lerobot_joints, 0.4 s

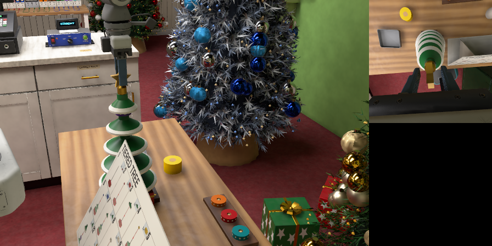R joints -2 8 119 0 52 -164, 472 13 1113, 0 0 -100, -24 -97 0, 43. Torso joints 572. Camera 83 -911 1429, 49 77 -41, 84 -54 0
{"j1.pos": -1.9, "j2.pos": 8.4, "j3.pos": 119.3, "j4.pos": -0.1, "j5.pos": 52.4, "j6.pos": -163.9, "grip.pos": 39, "t1.pos": 572.2}

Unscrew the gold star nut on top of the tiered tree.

{"j1.pos": -2.1, "j2.pos": 8.4, "j3.pos": 119.4, "j4.pos": 0.0, "j5.pos": 52.3, "j6.pos": -146.7, "grip.pos": 60, "t1.pos": 572.2}
